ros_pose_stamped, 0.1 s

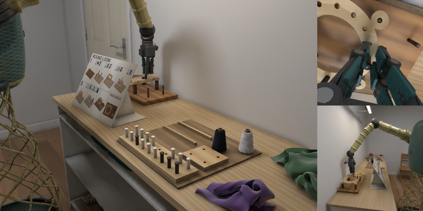R 835 -39 149, 0 0 -100, -3 -100 0, 13. Base. Camera -97 -1460 521, 55 77 -33, 81 -58 -1
pose: {position: {x: 0.8346, y: -0.0389, z: 0.1486}, orientation: {x: -1.000, y: 0.013, z: 0.002, w: 0.002}}
gripper: {position: 0.0129}
base: {forward: 0.0000, left: 0.0000, turn_left: 0.000}

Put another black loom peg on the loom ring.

pose: {position: {x: 0.8340, y: -0.0385, z: 0.1473}, orientation: {x: -1.000, y: 0.017, z: -0.002, w: -0.001}}
gripper: {position: 0.0231}
base: {forward: 0.0000, left: 0.0001, turn_left: 0.000}
